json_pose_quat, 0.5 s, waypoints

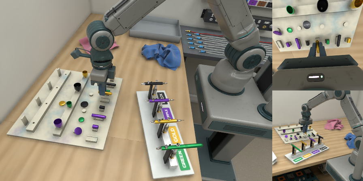R 585 197 867, 0 1 -100, 2 -100 -1, 11. Base. Camera 441 654 1341, 3 -72 -70, -99 -13 9
{"arm": {"position": [0.585, 0.197, 0.867], "rotation": [0.003, -1.000, -0.008, -0.002], "gripper": 0.011}, "base": [0.000, 0.000, 0.000]}

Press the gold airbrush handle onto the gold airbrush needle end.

{"arm": {"position": [0.535, 0.211, 0.952], "rotation": [0.003, -1.000, -0.013, -0.003], "gripper": 0.000}}
